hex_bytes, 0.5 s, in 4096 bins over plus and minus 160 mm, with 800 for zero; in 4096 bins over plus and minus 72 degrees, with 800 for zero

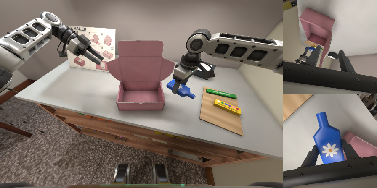R 185 325 327, 0 100 -1, -75 0 -66, 62. L -213 246 448, 71 71 -6, -7 15 99, 49. Base. Head 0 49. Camera 456, 0 75 66, 100 0 0

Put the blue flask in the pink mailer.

2C3C187E2806803AA781A8008008008008008008D7800800800800800
